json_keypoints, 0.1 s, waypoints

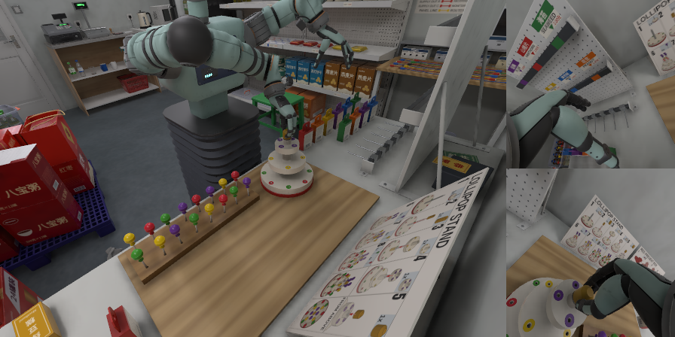R 417 -8 206, 4 -1 -100, 93 -36 4, 18, tips 13 21 104, 16 53 105, 3 51 105. L 420 202 357, 0 0 -100, -87 -50 0, 81, tips 13 10 103, 18 -89 104, 3 -90 105. Base. Camera 838 -525 577, -60 52 -61, 69 72 -7
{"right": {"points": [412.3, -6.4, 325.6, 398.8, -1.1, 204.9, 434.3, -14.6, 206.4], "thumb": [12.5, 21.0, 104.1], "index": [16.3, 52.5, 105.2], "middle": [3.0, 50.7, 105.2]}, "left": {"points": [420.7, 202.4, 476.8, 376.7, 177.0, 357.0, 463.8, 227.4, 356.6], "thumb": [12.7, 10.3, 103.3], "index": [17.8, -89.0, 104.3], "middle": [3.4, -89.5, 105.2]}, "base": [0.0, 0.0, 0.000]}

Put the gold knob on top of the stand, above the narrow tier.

{"right": {"points": [412.5, -6.2, 325.5, 405.3, -3.6, 205.2, 428.3, -11.9, 206.1], "thumb": [12.6, 23.5, 103.6], "index": [16.3, 51.1, 104.7], "middle": [3.0, 50.2, 105.2]}, "left": {"points": [420.2, 202.1, 477.0, 376.2, 176.7, 357.2, 463.4, 227.1, 356.9]}, "base": [-0.1, -0.1, 0.001]}
